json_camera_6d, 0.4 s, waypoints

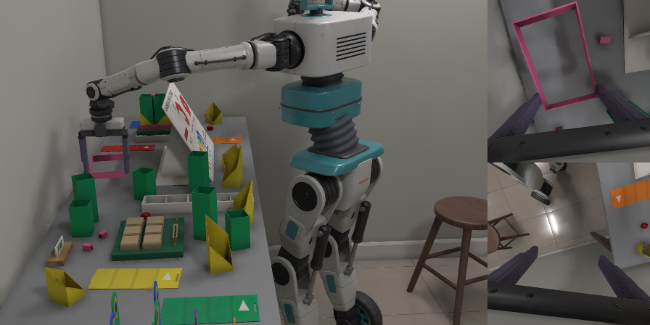R 208 -411 2385, 2 94 34, -93 -11 36, 128. L -437 23 1892, 2 94 34, 100 -3 3, 116. Base. Camera 719, -2 -94 -34
{"right": {"position": [0.208, -0.411, 2.385], "rotation": [-0.375, 0.321, -0.870, -0.927, -0.107, 0.360], "gripper": 0.128}, "left": {"position": [-0.437, 0.023, 1.892], "rotation": [-0.035, -0.336, 0.941, 0.999, -0.027, 0.028], "gripper": 0.116}, "base": [0.000, 0.000, 0.000]}

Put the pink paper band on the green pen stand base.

{"right": {"position": [0.208, -0.411, 2.385], "rotation": [-0.375, 0.321, -0.870, -0.927, -0.107, 0.360], "gripper": 0.128}, "left": {"position": [-0.423, -0.068, 1.810], "rotation": [0.419, -0.315, 0.852, 0.908, 0.130, -0.399], "gripper": 0.115}, "base": [0.000, 0.000, 0.001]}
